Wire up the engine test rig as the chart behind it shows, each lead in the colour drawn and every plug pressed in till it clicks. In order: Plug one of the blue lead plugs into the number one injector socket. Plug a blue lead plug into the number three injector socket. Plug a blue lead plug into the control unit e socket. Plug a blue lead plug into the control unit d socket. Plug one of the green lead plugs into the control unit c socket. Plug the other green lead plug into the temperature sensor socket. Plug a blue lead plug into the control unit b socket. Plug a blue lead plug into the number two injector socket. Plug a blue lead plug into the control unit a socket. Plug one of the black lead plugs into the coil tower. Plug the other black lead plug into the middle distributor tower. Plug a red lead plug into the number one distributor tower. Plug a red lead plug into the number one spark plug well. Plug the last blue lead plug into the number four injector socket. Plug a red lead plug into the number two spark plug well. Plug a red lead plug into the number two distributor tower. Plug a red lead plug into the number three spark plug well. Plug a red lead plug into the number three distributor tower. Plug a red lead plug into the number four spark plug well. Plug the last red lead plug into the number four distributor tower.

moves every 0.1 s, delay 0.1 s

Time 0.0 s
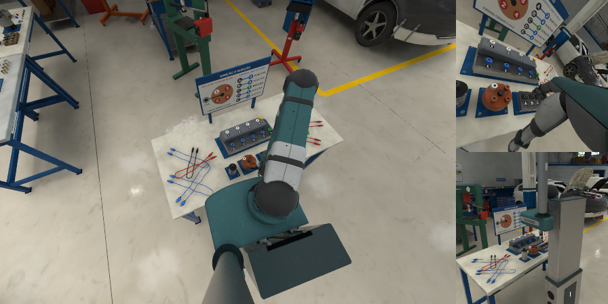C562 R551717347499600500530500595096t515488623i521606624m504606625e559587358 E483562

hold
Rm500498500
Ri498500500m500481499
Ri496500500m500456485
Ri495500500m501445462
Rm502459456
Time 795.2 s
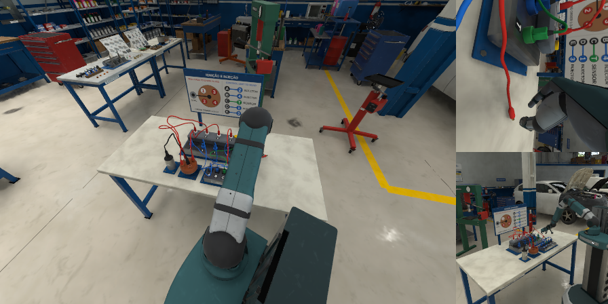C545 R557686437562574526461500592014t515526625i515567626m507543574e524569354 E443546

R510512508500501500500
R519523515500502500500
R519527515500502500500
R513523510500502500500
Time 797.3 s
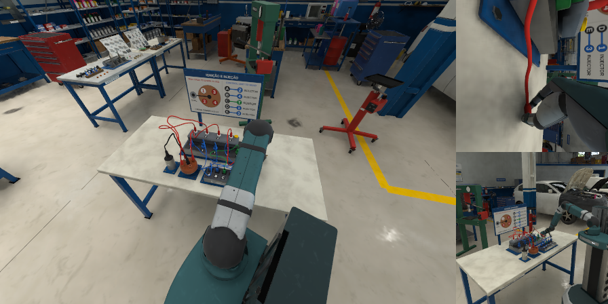C545 R565700444563574524464499593003t515534625i515561627m507543574e529584361 E443546

Ri503483493m500500497
R500501499t502516495i503482494m500500497
Rm500500497
Rm500500497
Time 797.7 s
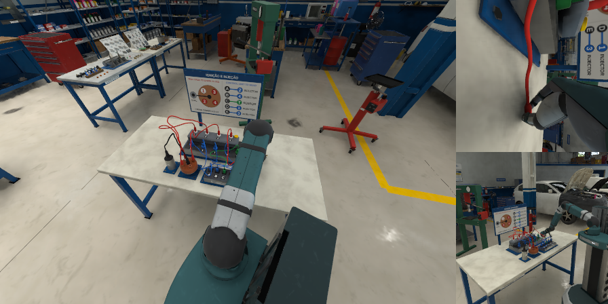C545 R565700443563574524464500593002t515535624i515560626m507544569e529584361 E443546

hold
Rt502516494m500500497
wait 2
Rm500500497
hold
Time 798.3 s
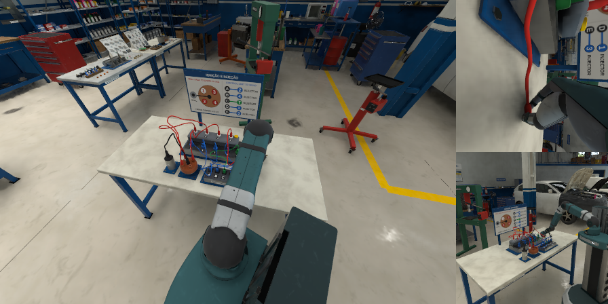C545 R565700443562574524464500593002t515535624i515560626m507544566e529584361 E443546

hold
Rt502517494i503481493m500501499
R500501499
R500500499
R500498499
R500494499
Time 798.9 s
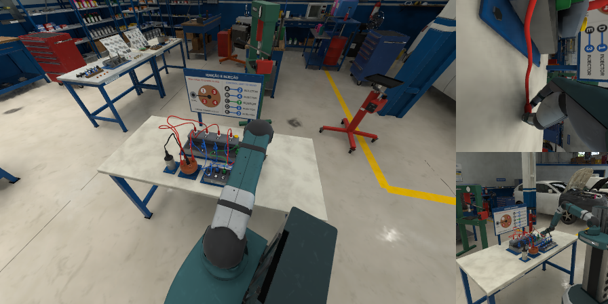C545 R565700443562574524464500593002t515535624i515560626m507545563e529584361 E443546

R500490500t501512496i502486495
R500484500t501507498i502490497
R500478500
R500472500t501508498
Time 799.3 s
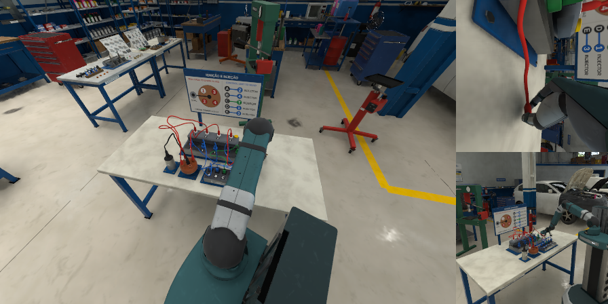C545 R565695443562574524464500593003t515534624i516560626m507545563e528579359 E443546

R500471500
R500481500
R501492500
hold
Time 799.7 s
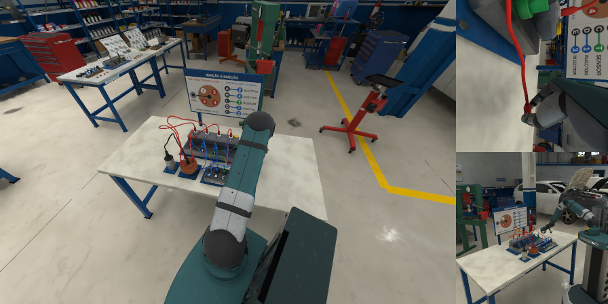C545 R565686443562574524464500593003t515534625i516560626m507545563e527573356 E443546

hold
hold
hold
R499490493502506506500t501511497i501489497
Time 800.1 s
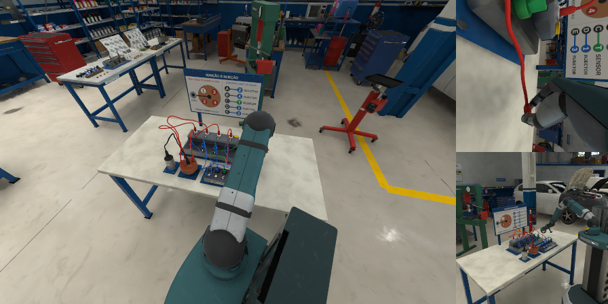C545 R565686443562574524464500593003t515534625i516560626m507545563e527573356 E443546

R498479486505511513500t502513496i502488496
R498473483506514516500t502514496i502486495
R498474483506514516500t502512496i502487495
R499475484506514516500
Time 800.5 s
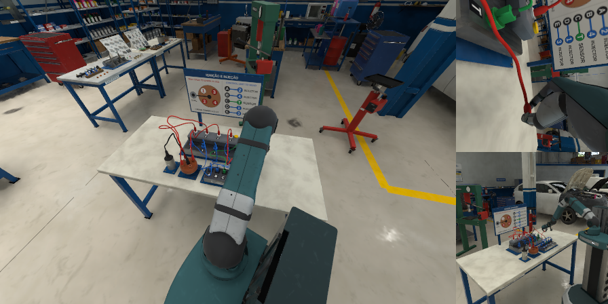C545 R563677437551584520482487598003t515534625i516559626m507545563e526564350 E443546

R499475483506515516500i502487496
R499475483507515516500
R499475483507514515500
R499476484506514515500
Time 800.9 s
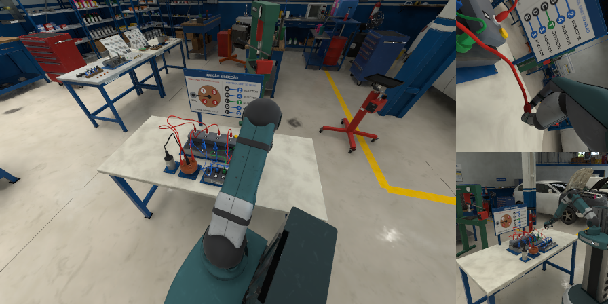C545 R562667430535592520507476597003t515535624i516560626m507545563e524555342 E443546

R499476483506514516500
R495476483507514516500
R490476483507514516500
R484476484507513517500
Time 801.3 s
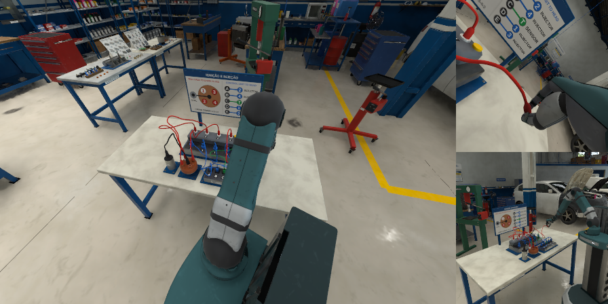C545 R559657423518595524532471590003t515535624i516560626m507545563e522546333 E443546

R479477484507512517500
R475477485507511517500
R473477485507511518500
R473477484507511518500t501515495i502484494
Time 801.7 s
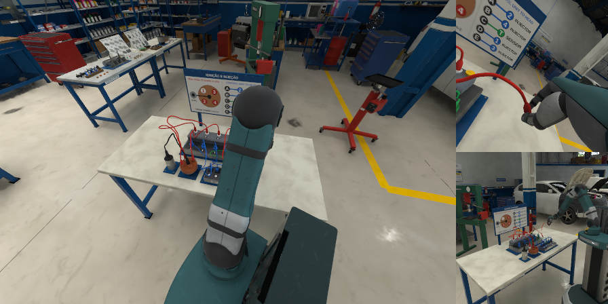C545 R549648417499594533553473580003t515534624i516559626m507545563e516539323 E443546

R472478484507511518500t501514496i502486495
R472478484507511518500t502516495i503483494
R471478485506510519500t503519494i504481493
R464479487505508518500t503516495i503484494
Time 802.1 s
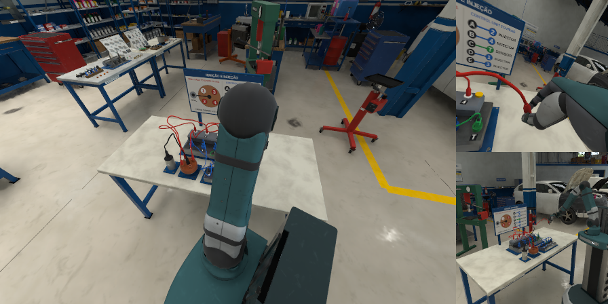C545 R537638411481588544571481568002t515535624i517559626m507545563e509534311 E443546

R457481489505505517500t502514496i501485495
R450486493504500513500t503516495i501483494
R446492497502496510500t503518493i502481492
R444495500501493508500t504521492i504479491
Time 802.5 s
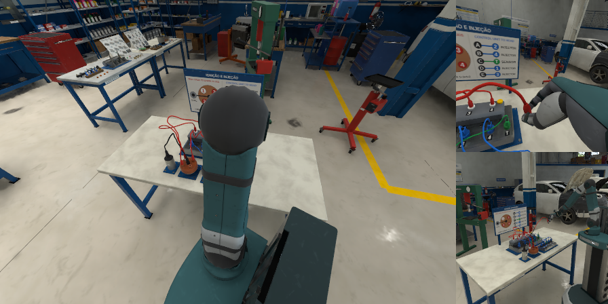C545 R521632408467581549575491565002t515535625i516559626m507545563e505531303 E443546

R443496502501492508500t504523491i505477490
R442497502501492507500t504526490i505475489
R442499501500491507500
R442505500500490505500
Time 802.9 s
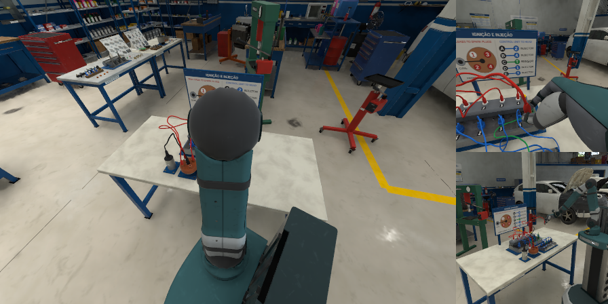C545 R496631408453575546568498574002t515535624i516559626m507545563e501530300 E443546

R443511498500489504500t504525490
R445518496500488502500
R446523495500488501500
R448527495500488501500
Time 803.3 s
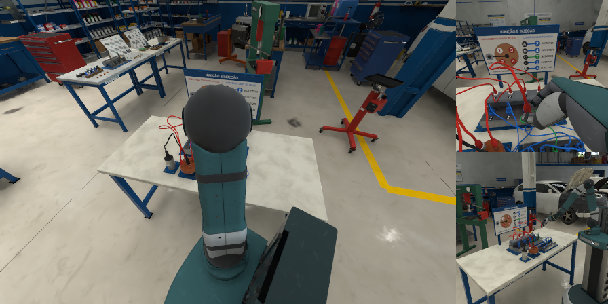C545 R474637406444574537556501583002t516535624i516559626m507545563e498532306 E443546

R450530495500489500500
R455536497500490500500
R460541498500491500500
R468543500501493500500
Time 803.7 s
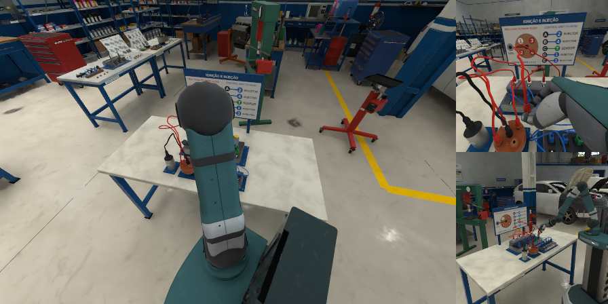C545 R459649405439574530545501589002t516535624i516559626m507545563e493535317 E443546

R476540502501495500500
R484533502500497500500
R489524502500498500500
R494513500t501522491i504478491
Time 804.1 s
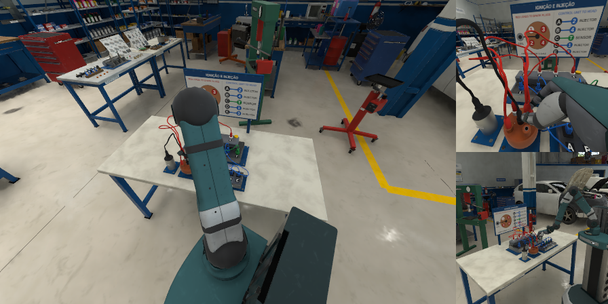C545 R450664405437574526539501592002t516535625i516559626m507545563e485544332 E443546

Rt500515495i502485495
Rt500512496i502488496
R500500500
hold
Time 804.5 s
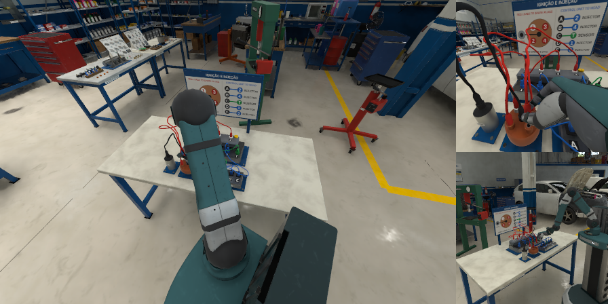C545 R449666405437573526539501592002t516535624i515560626m507545563e483547335 E443546

hold
hold
hold
hold
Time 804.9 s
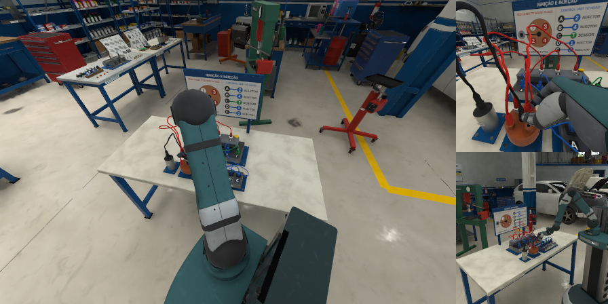C545 R449666405437573526539501592002t516535624i516560626m507545563e483547335 E443546

hold
hold
hold
hold
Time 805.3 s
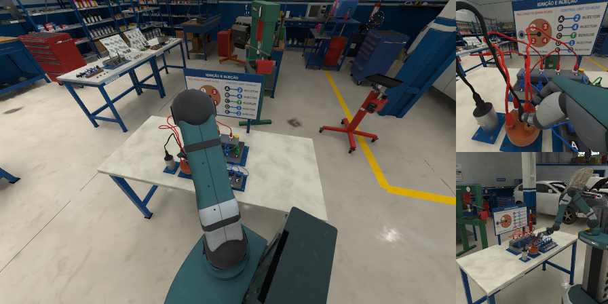C545 R449666405437573526539501592002t516535624i515560626m507545563e483547335 E443546

hold
hold
hold
hold
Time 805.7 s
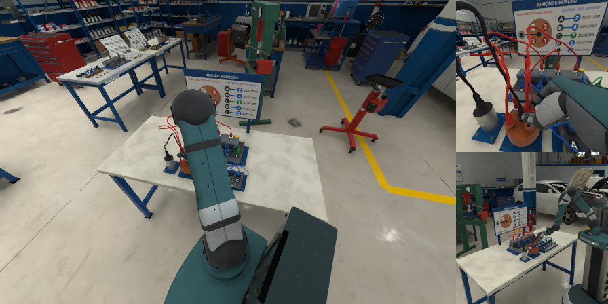C545 R449666405437573526539501592002t516535624i515560626m507545563e483547335 E443546

hold
hold
hold
hold
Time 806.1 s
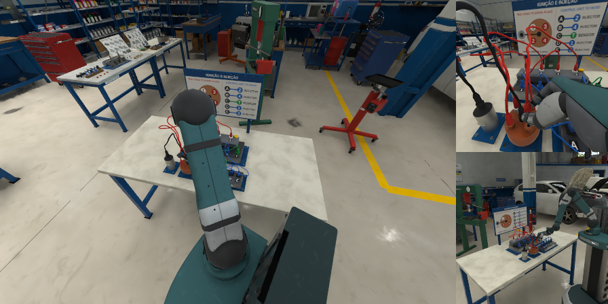C545 R449666405437573526539501592002t516535624i515560626m507545563e483547335 E443546

hold
hold
hold
hold
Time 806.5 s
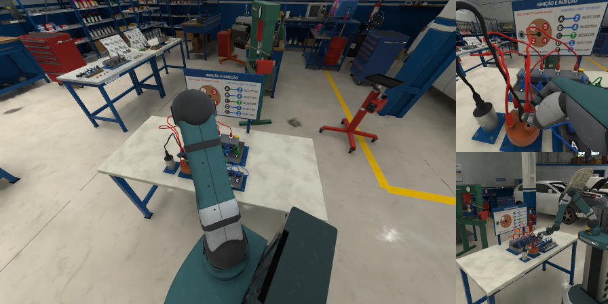C545 R449666405437573526539501592002t516535624i515560626m507545563e483547335 E443546

Rt499511496i502486495
hold
hold
hold
